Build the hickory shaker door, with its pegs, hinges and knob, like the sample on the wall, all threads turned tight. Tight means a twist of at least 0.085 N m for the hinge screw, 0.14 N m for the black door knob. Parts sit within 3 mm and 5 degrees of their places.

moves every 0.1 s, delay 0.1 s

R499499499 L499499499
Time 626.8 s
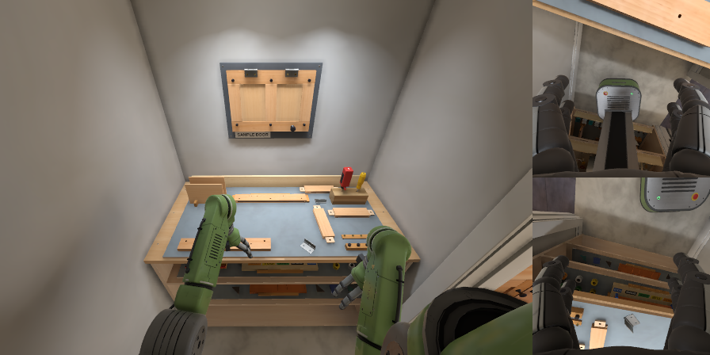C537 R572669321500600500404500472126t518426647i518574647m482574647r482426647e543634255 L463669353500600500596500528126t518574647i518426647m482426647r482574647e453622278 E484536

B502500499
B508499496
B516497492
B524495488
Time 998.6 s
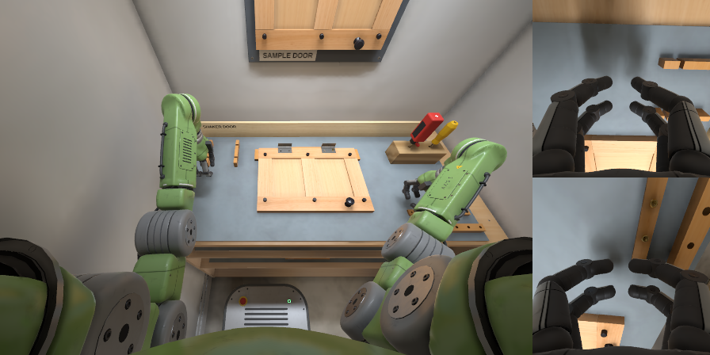C557 R627658328499600500517501401016t519484631i518516630m482516631r482485631e575609272 L442645354500600500500500600022t519519646i518481647m482480647r482520646e445603280 E500556

R513504485500509499500
R506508493499504500500
R501507497499502500500
hold
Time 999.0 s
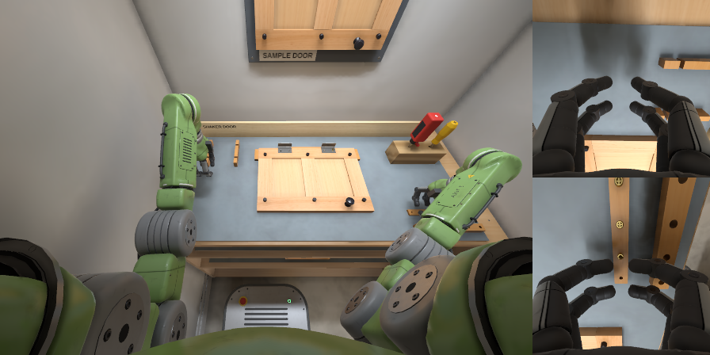C557 R634660321500600500501500400016t519484631i518516630m482516631r482485631e578611270 L442645355500600500500500600022t519519646i518481647m482480647r482520646e445603280 E500556

hold
hold
R499504500
R500509500
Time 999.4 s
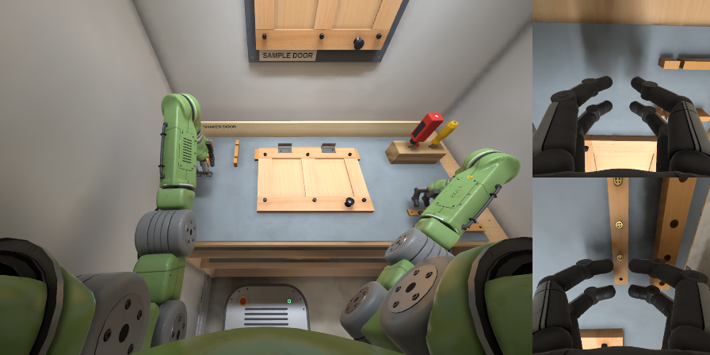C557 R634661321500600500501500400016t519484631i518516630m482516631r482485631e578611270 L442645354500600500500500600022t519519646i518481647m482480647r482520646e446603280 E500556

R500510500
R499507500
R499503499
hold
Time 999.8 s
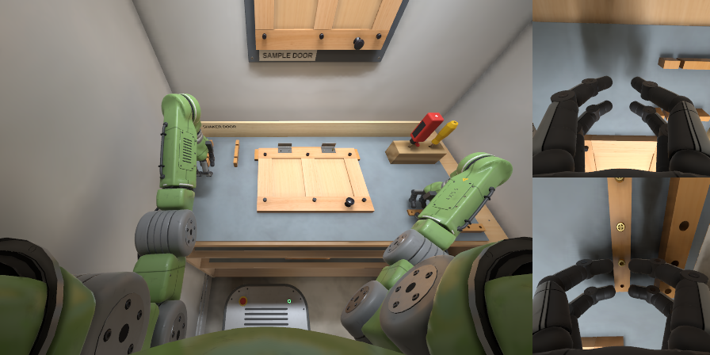C557 R634665321500600500501500400016t519484631i518516630m482516631r482485631e578613270 L442645354500600500500500600022t519519646i518481647m482480647r482520646e445603280 E500556

hold
R499499499t500503500i500498500m500497500r500503500
Rt500505500i500495500m500495500r500505500
Rm500495500r500505500
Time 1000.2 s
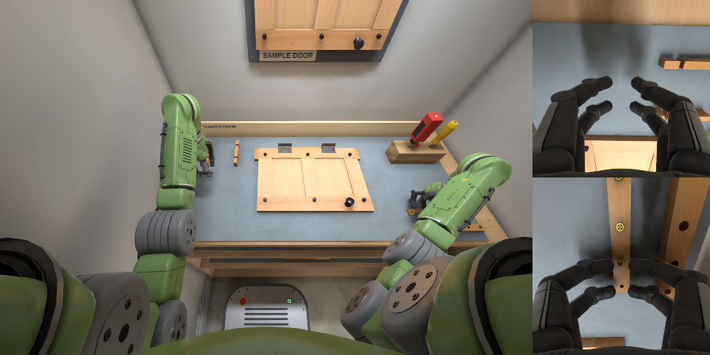C557 R634665321500600500501500400013t519486631i518515630m482515631r482486631e578613270 L442645354500600500500500600022t519519646i518481647m482480647r482520646e446603280 E500556

Rt500504500i500495500m500495500r500505500
Rt500503500i500495500m500495500r500505500
Rt500503500i500495500m500495500r500505500
Rt500504500i500495500m500495500r500505500
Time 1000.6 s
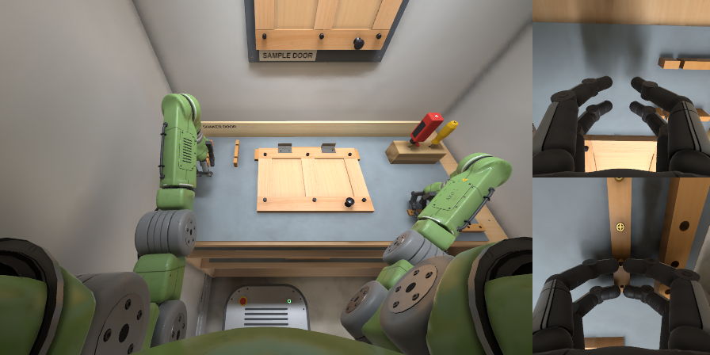C557 R634665321500600500501500400004t519490631i518510630m482509631r482491631e577613270 L442645354500600500500500600022t519519646i518481647m482480647r482520646e445603280 E500556

Rt500501498i500497498m500498498r500502498
Rt500502497i500495496m500496496r500504496
hold
Rt500505498i500493497m500495498r500505498
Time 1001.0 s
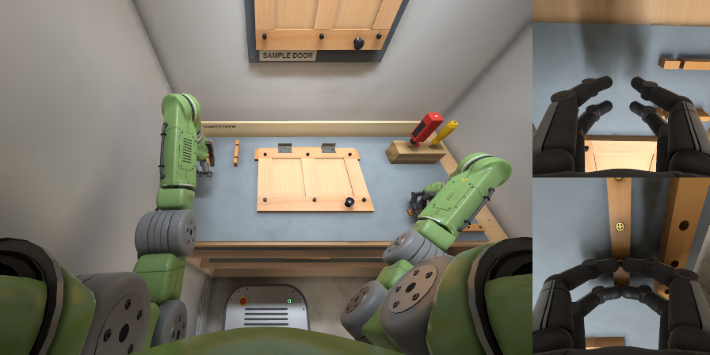C557 R634665321500600500501500400003t519490631i518509631m482507630r482494629e577613270 L442645354500600500500500600022t519519646i518481647m482480647r482520646e446603280 E500556

Ri500494497
hold
hold
R499495499
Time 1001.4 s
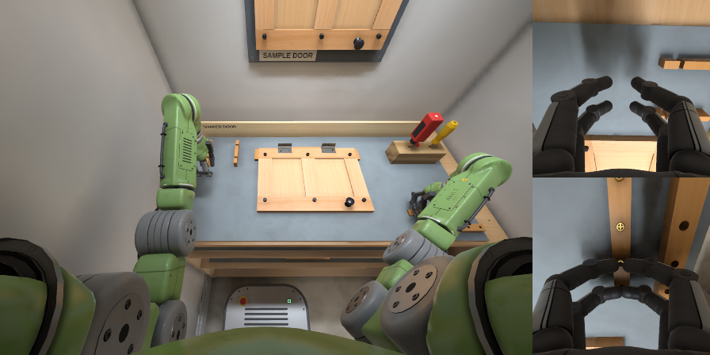C557 R634665321500600500501500400003t519491631i518509631m482506630r482494630e578613270 L442645354500600500500500600022t519519646i518481647m482480647r482520646e446603280 E500556

R499490500
R496485502500498499500
R491484506500496499500
R479489516500491500500
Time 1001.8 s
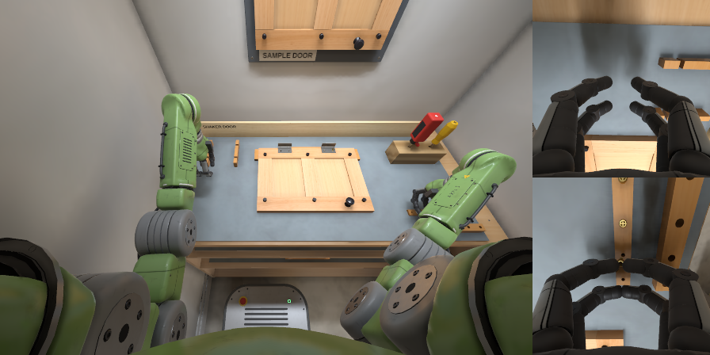C557 R633661322501600500503500400003t519491631i518509631m482506630r482494630e577612270 L442645354500600500500500600022t519519646i518481647m482480647r482520646e445603280 E500556

R468494526500486500500
R463497531500484500500
R461498532500483501500
R461497532501483501500
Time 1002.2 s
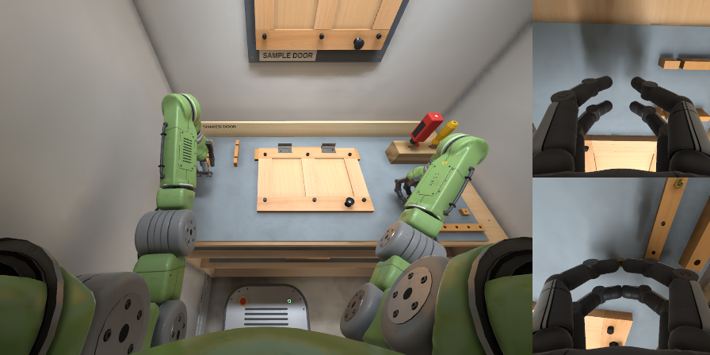C557 R620658334501600500523500403003t519491631i518509631m482506630r482494630e573610273 L442645354500600500500500600022t519519646i518481647m482480647r482520646e446603280 E500556

R461497532501482500500
R461497532501482500500
R461497531500483501500
R461497531500483501500
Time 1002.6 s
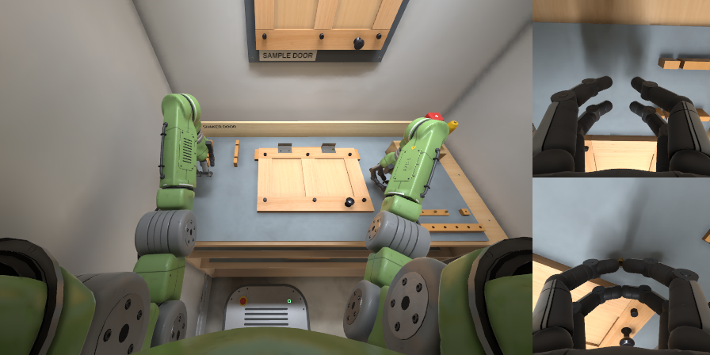C557 R602658348500600500548500412003t519491631i518509631m482506630r482494630e568609280 L442645354500600500500500600022t519519646i518481647m482480647r482520646e446603280 E500556

R461497532501483500500
R461498532501483500500
R461497532501483500500
R461497532501483500500
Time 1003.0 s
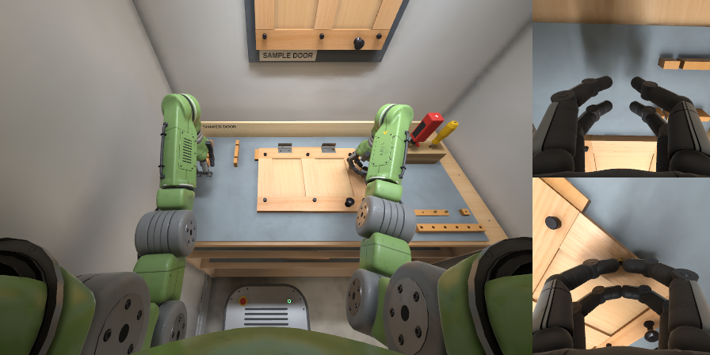C557 R585657363500600500569500428003t519491631i518509631m482506630r482494630e563606288 L442645354500600500500500600022t519519646i518481647m482480647r482520646e446603280 E500556

R462497531501483500500
R462497531501483501500
R462497531501483501500
R466497528501485500500
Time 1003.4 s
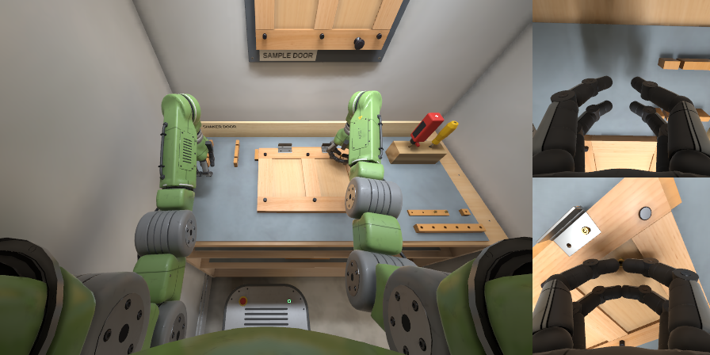C557 R571656375500600500584500446003t519491631i518509631m482506630r482494630e557601299 L442645354500600500500500600022t519519646i518481647m482480647r482520646e446603280 E500556

R471498524501487500500
R482503514501492501500
R492508505501496501500
R499506500501499500500
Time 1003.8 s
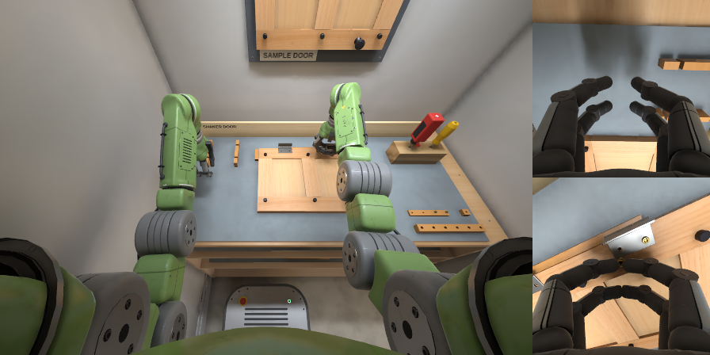C557 R558657385500600499593500463003t519491631i518509631m482506630r482494630e552596308 L442645354500600500500500600022t519519646i518481647m482480647r482520646e446603279 E500556

R501501499
hold
hold
hold
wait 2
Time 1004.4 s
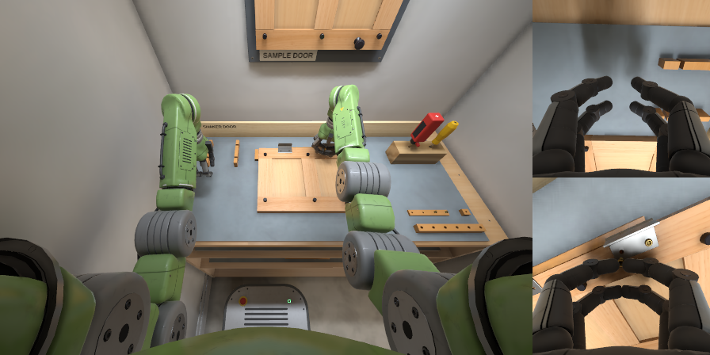C557 R558658386500600500593500463003t519491631i518509631m482506630r482494630e552597308 L442645354500600500500500600022t519519646i518481647m482480647r482520646e446603279 E500556

R501499498
hold
hold
hold
R501500502
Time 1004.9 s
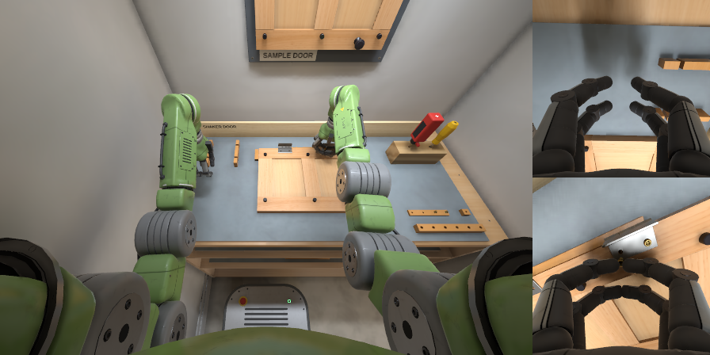C557 R558658386500600500593500463003t519491631i518509631m482506630r482494630e552597308 L442645354500600500500500600022t519519646i518481647m482480647r482520646e446603279 E500556

R502502505
R502502503
R501502500
R500503499
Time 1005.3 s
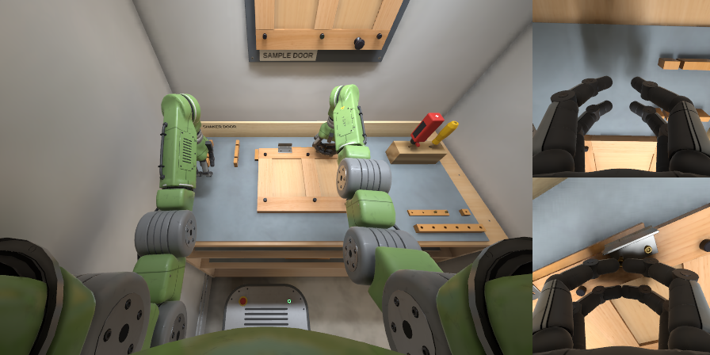C557 R559659387500600500593500463003t519491631i518509631m482506630r482494630e552596310 L442645354500600500500500600022t519519646i518481647m482480647r482520646e446603279 E500556

R500502499
R500502499
R500502498
R499502498
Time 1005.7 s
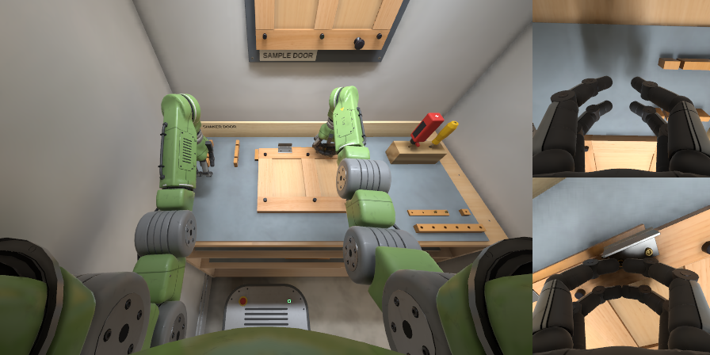C557 R559660388500600501593500463003t519491631i518509631m482506630r482494630e553597310 L442645354500600500500500600022t519519646i518481647m482480647r482520646e446603279 E500556

hold
R500502498
hold
R500501498
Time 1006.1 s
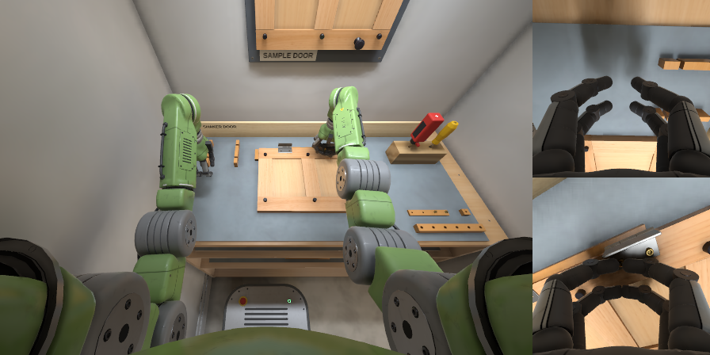C557 R559661388500600501593500463003t519491631i518509631m482506630r482494630e552597310 L442645354500600500500500600022t519519646i518481647m482480647r482520646e446603280 E500556

R500498498
R500495497
R499493495 L500499499
R498493492
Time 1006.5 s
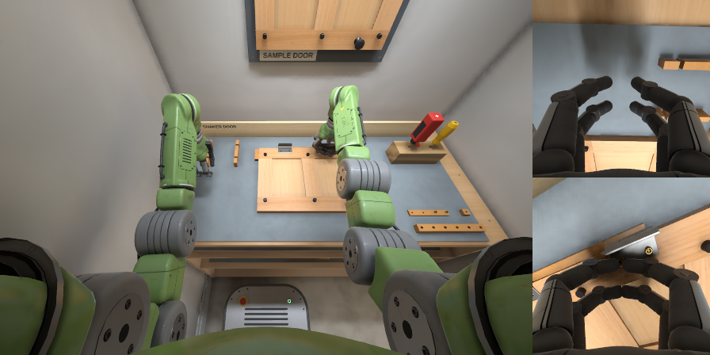C557 R559660387500600500593500463003t519491631i518509631m482506630r482494630e552597310 L442645354500600500500500600022t519519646i518481647m482480647r482520646e446603279 E500556

hold
R499498497
hold
hold
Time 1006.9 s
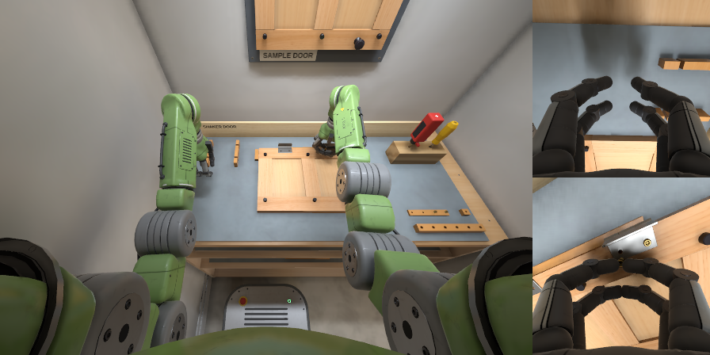C557 R558658386500600500593500463003t519491631i518509631m482506630r482494630e552597308 L442645354500600500500500600022t519519646i518481647m482480647r482520646e446603280 E500556

R500501502
R501502505
R500502503
R500502500
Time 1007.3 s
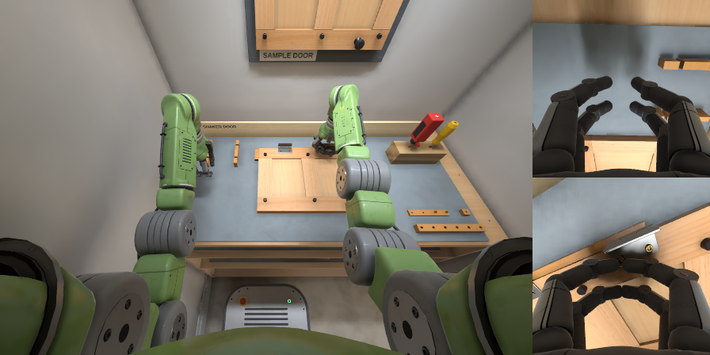C557 R558659387500600500593500463003t519491631i518509631m482506630r482494630e552597310 L442645354500600500500500600022t519519646i518481647m482480647r482520646e446603279 E500556

R500502499
R500502499
R500502499
R500502498
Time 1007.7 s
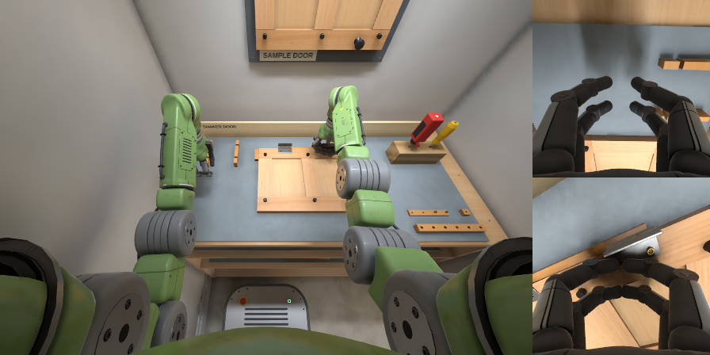C557 R558660388500600500593500463003t519491631i518509631m482506630r482494630e552597310 L442645354500600500500500600022t519519646i518481647m482480647r482520646e446603279 E500556

R500501498
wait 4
R499500498
hold
hold
Rt500502499i500496498m500497499r500502499
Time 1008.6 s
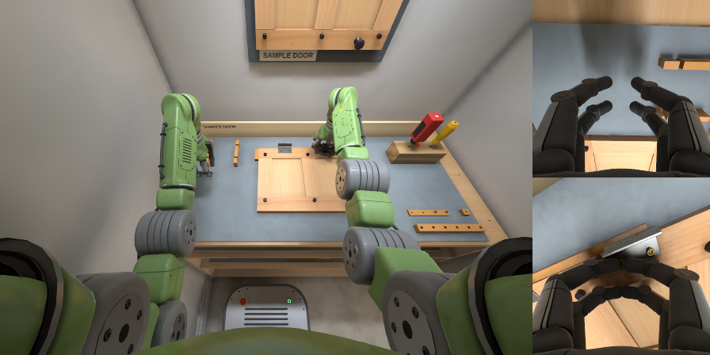C557 R558661388500600501593500463003t519491631i518510631m482506630r482494630e552597310 L442645354500600500500500600022t519519646i518481647m482480647r482520646e446603279 E500556

Rt500499500i500499500m500499500r500501500
Ri500501500m500501500r500499500
Rt500498500i500502500m500502500r500498500
Rt500497500i500503500m500503499r500498499
Rt500497500i500504500r500497500
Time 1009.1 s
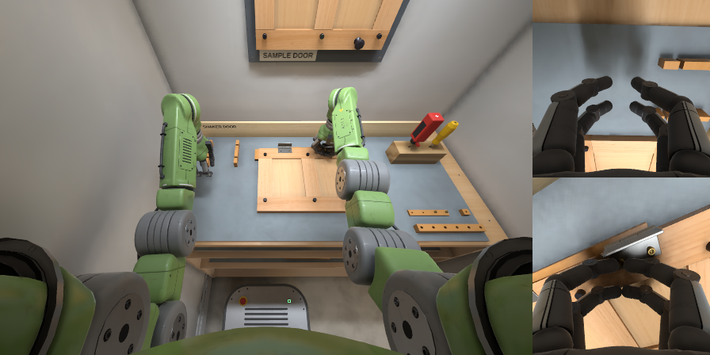C557 R558661387500600500593500463004t519490631i518511631m482508631r482493631e552598310 L442645354500600500500500600022t519519646i518481647m482480647r482520646e446603280 E500556

Rt500495500i500506500m500507500r500492500
Ri500504499
hold
Rm500503500
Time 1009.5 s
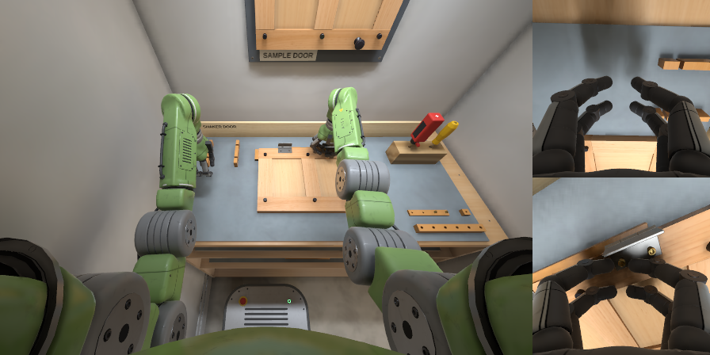C557 R558661387500600500593500463015t519485631i518516631m482513630r482487630e552597310 L442645354500600500500500600022t519519646i518481647m482480647r482520646e446603279 E500556

hold
hold
R501495497i500499500
R504486495500502500500
R514485488500506500500
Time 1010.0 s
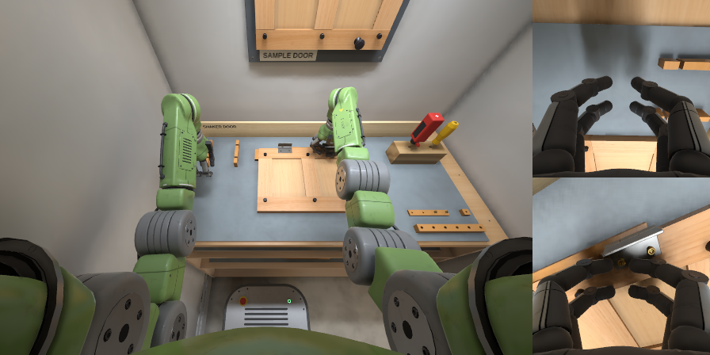C557 R558661387500600500593500463016t519484631i518516630m482516630r482484631e552597309 L442645354500600500500500600022t519519646i518481647m482480647r482520646e446603279 E500556

R528492477500511500500
R539498468500515500500
R543499465500517500500
R543500465499517500500
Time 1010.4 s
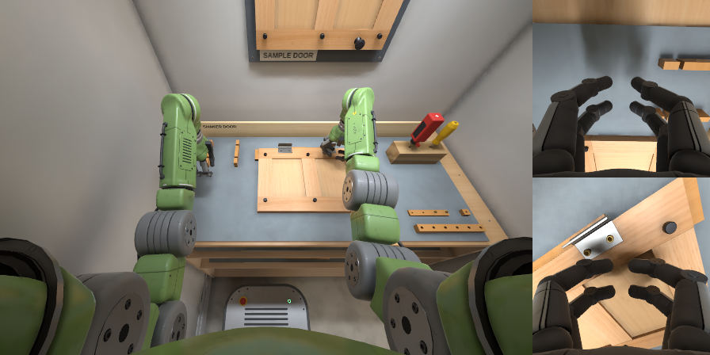C557 R569657379500600501586501450016t519484631i518516630m482516630r482484631e557601302 L442645354500600500500500600022t519519646i518481647m482480647r482520646e446603279 E500556

R543501465499517500500
R543501465499518500500
R542500465499518500500
R543500465499517500500
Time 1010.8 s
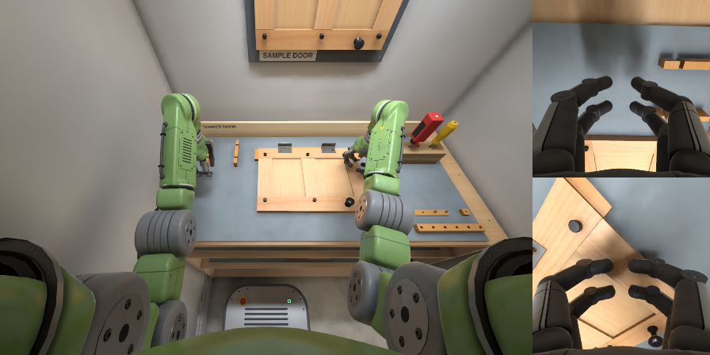C557 R588657364499600501570501429015t519484631i518516630m482516630r482484631e564606291 L442645354500600500500500600022t519519646i518481647m482480647r482520646e446603280 E500556

R543500465499517499500
R543500465499517499500
R543500465500517500500
R542500466500517500500
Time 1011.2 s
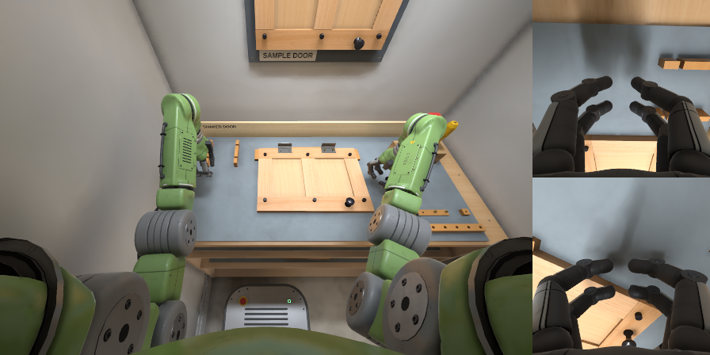C557 R607657349500600501549501413015t519484631i518516630m482516630r482484631e570608282 L442645354500600500500500600022t519519646i518481647m482480647r482520646e446603280 E500556

R542500466499517499500
R542499465499517499500
R542499465499517500500
R540500467500517500500e518495491
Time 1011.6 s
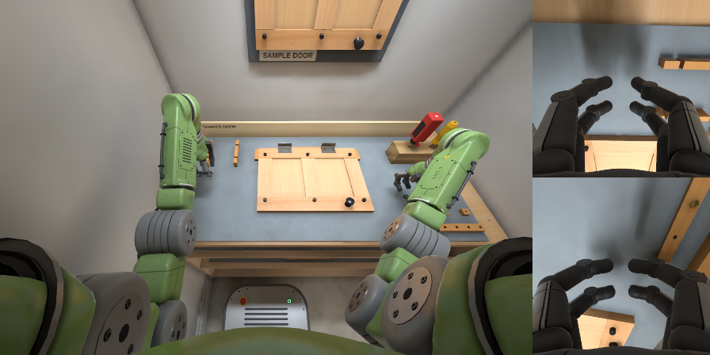C557 R624658336500600501528501404015t519484631i518516630m482516630r482484631e577609276 L442645354500600500500500600022t519519646i518481647m482480647r482520646e445603280 E500556

R537500469500515499500
R528502476500511499500
R515507486499507499500
R506507494
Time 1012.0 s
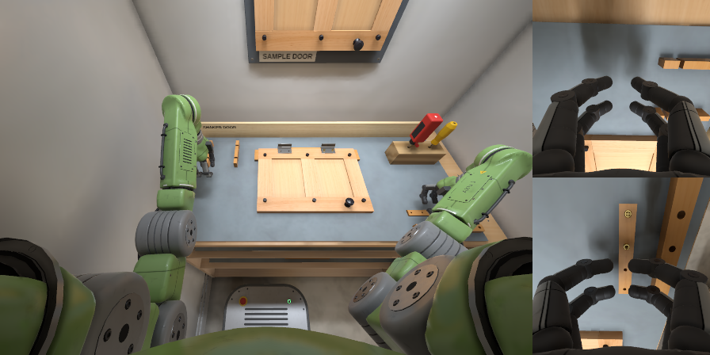C557 R642659322499600501503501400015t519484631i518516630m482516630r482484631e584608273 L442646355500600500500500600022t519519646i518481647m482480647r482520646e445604280 E500556

R501503498
hold
hold
hold
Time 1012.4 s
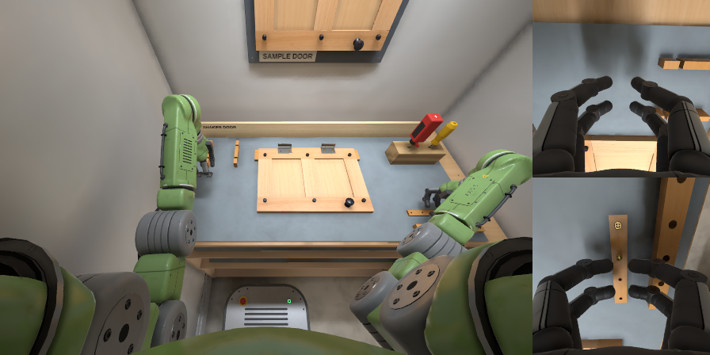C557 R644661321500600500501500400015t519484631i518516630m482516630r482484631e584609272 L442646354500600500500500600022t519519646i518481647m482480647r482520646e445604280 E500556

hold
hold
R498499500
hold
hold
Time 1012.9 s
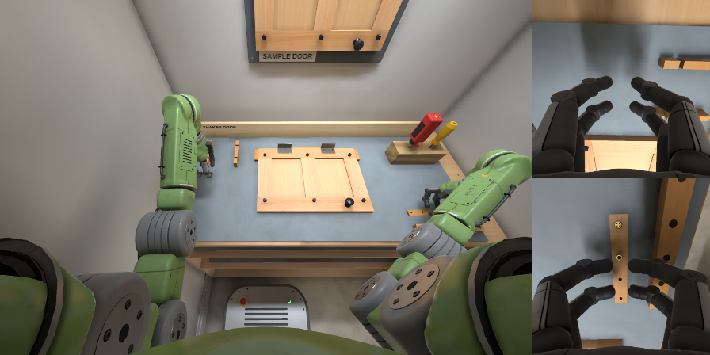C557 R644661321500600500501500400015t519484631i518516630m482516630r482484631e584609272 L442646355500600500500500600022t519519646i518481647m482480647r482520646e445604280 E500556

hold
R500504500
R500509501501501501500
R500509501
R499507500
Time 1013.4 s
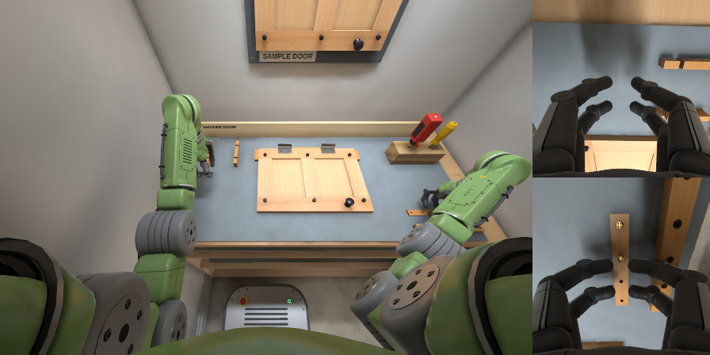C557 R644663321500600500500500400015t519484631i518516630m482516630r482484631e585610273 L442646355500600500500500600022t519519646i518481647m482480647r482520646e445604280 E500556

R499503499
R499500499
R499499499
Rt500503499i500498500m500497500r500503500
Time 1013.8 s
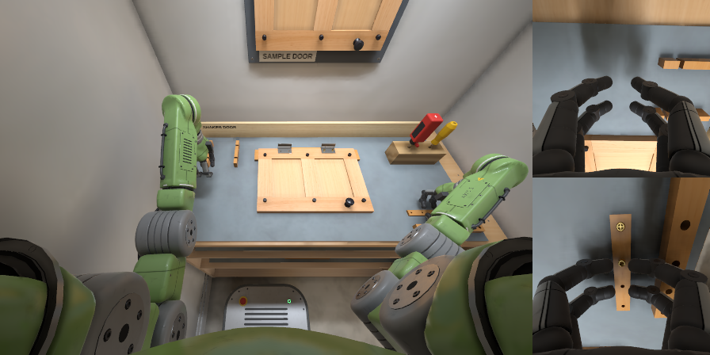C557 R644666322499600500500500400015t519484631i518516630m482516630r482484631e585611273 L442646355500600500500500600022t519519646i518481647m482480647r482520646e445604280 E500556

Rt500505499i500495500m500495500r500505500
hold
Rt500504500i500495500m500495500r500505500
Rt500503500i500495500m500495500r500505500
Rt500503500i500495500m500495500r500505500
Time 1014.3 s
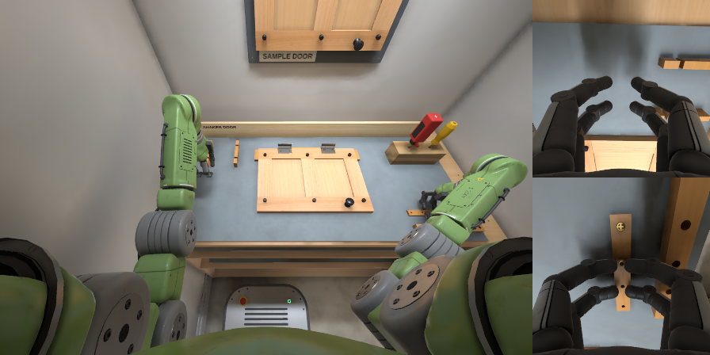C557 R644666322499600500500500400006t519489630i518511630m482511630r482489631e585611273 L442646354500600500500500600022t519519646i518481647m482480647r482520646e445604280 E500556

Rt500499500i500500501m500495500r500505500
Rt500500499i500499499m500499499r500501499
Rt500502498i500496497m500497497r500503497
Rt500503498i500494497m500496497r500504497
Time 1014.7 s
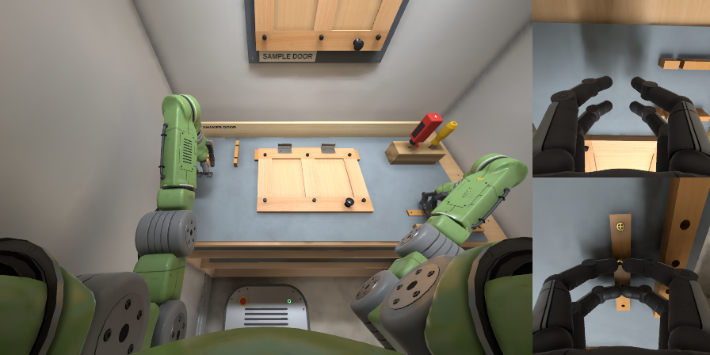C557 R644666322499600500500500400003t519490631i518509631m482507631r482493631e585611273 L442646355500600500500500600022t519519646i518481647m482480647r482520646e445604280 E500556

Rt500504498
hold
hold
R499494499
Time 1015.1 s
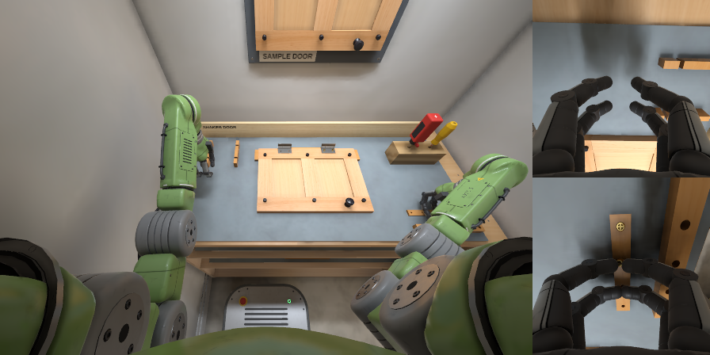C557 R644666322499600500500500400003t519490631i518509631m482507629r482494630e585611273 L442646355500600500500500600022t519519646i518481647m482480647r482520646e445604280 E500556

R498489500500499500500
R494485502500498499500
R487485505500495500500
R474489512500490500500
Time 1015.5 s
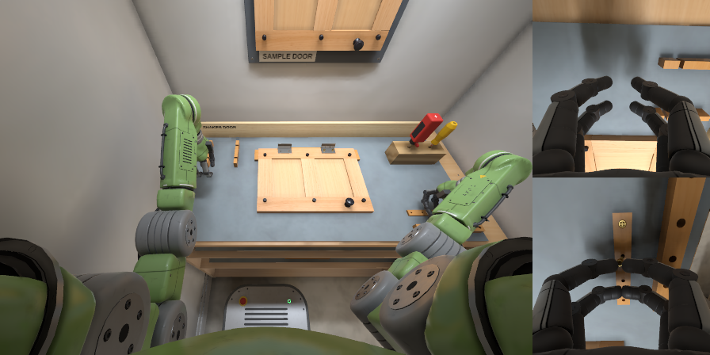C557 R643662322500600500501500400003t519490631i518509631m482507630r482494630e584610273 L442646354500600500500500600022t519519646i518481647m482480647r482520646e445604280 E500556

R461494520500486500500
R454497523500484500500
R453498523500483500500
R454498523500483500500
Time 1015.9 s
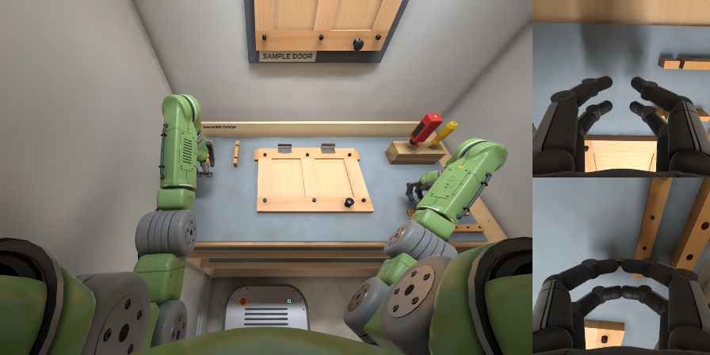C557 R628659330500600500520500402003t519490631i518509631m482507630r482494630e576610274 L442646355500600500500500600022t519519646i518481647m482480647r482520646e445604280 E500556

R454498523500483501500
R454498523500483501500
R454498523500484501500
R454498523500484501500
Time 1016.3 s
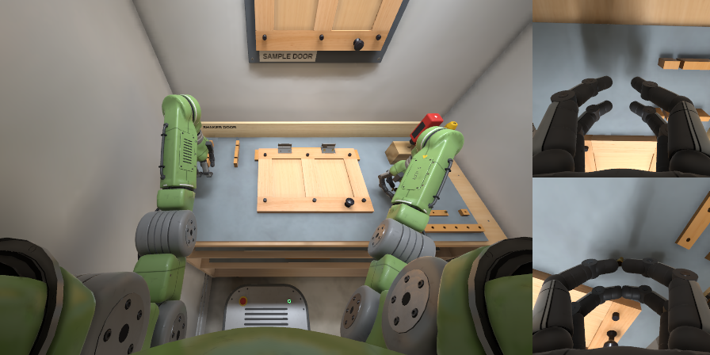C557 R611659339500600500542500409003t519490631i518509631m482507630r482494630e568610276 L442646354500600500500500600022t519519646i518481647m482480647r482520646e446604280 E500556

R454498523501483501500
R454498524501483500500
R454498523500483500500
R454497523500483501500
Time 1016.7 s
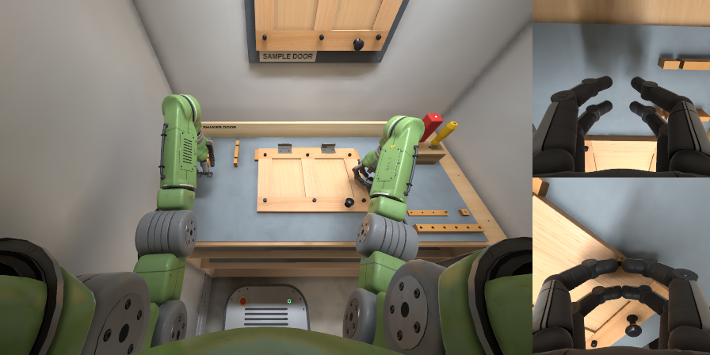C557 R588658351500600500566500425003t519490631i518509631m482507630r482494630e561609280 L442646354500600500500500600022t519519646i518481647m482480647r482520646e446604280 E500556

R454498523501483501500
R455498523501484501500
R455498523500484500500
R454497523501483500500
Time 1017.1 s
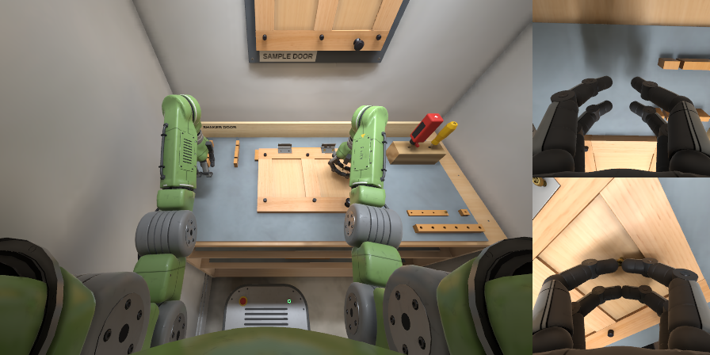C557 R568658361500600499583500444003t519490631i518509631m482507630r482494630e555607286 L442646354500600500500500600022t519519646i518481647m482480647r482520646e446604280 E500556

R454498523501483501500
R454498523501483501500
R454497523501483501500
R455497523501483500500
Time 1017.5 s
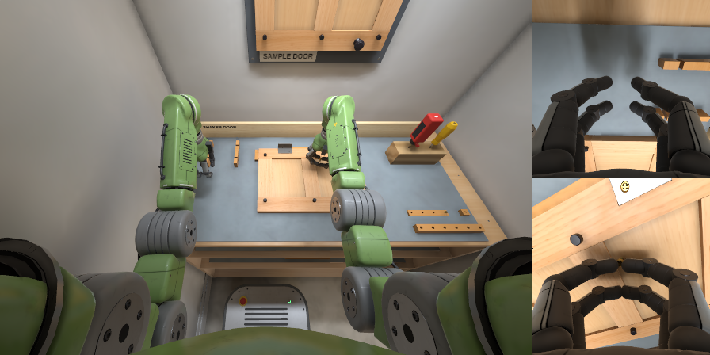C557 R548657372500600499594500467003t519490631i518509631m482507630r482494630e547604295 L442646354500600500500500600022t519519646i518481647m482480647r482520646e446604280 E500556

R456498523501484500500
R458498521501485501500
R463498518501486501500
R477503512501491501500
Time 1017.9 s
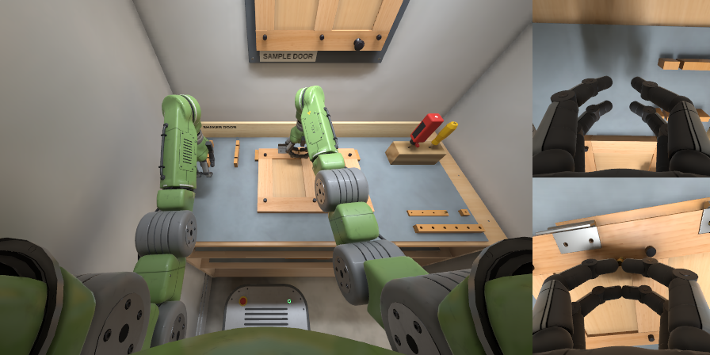C557 R528657382500600499600500491003t519490631i518509631m482507630r482494630e538598305 L442646354500600500500500600022t519519646i518481647m482480647r482520646e446604279 E500556

R490508505501496501500
R499507500
hold
hold
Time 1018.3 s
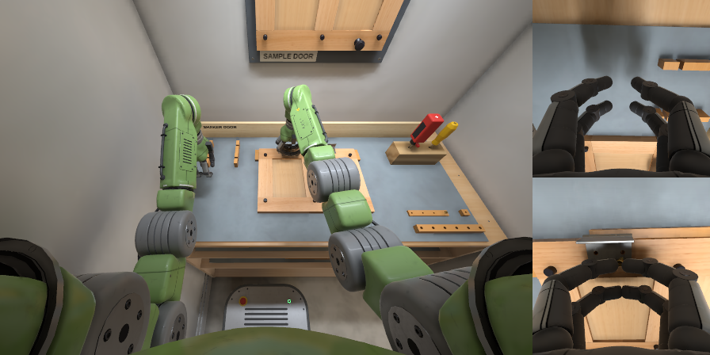C557 R521659385499600499600501500003t519490631i518509631m482507630r482494630e535596309 L442646354500600500500500600022t519519646i518481647m482480647r482520646e446604279 E500556

R501499499
hold
R501500501
R501502503
